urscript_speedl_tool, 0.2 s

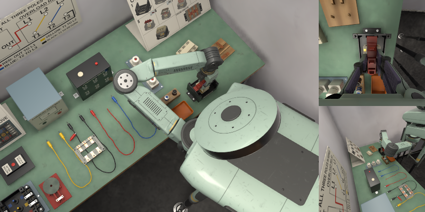R 239 1540 678, 0 100 0, 61 0 -79, 23. Base. Camera 1623, 2 94 34, 100 -2 0

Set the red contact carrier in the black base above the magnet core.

speedl(in_tool([0.005, 0.001, 0.025, 0.00, 0.00, 0.00]), a=5)
rq_move(224)
set_base([0.000, 0.000, 0.00])
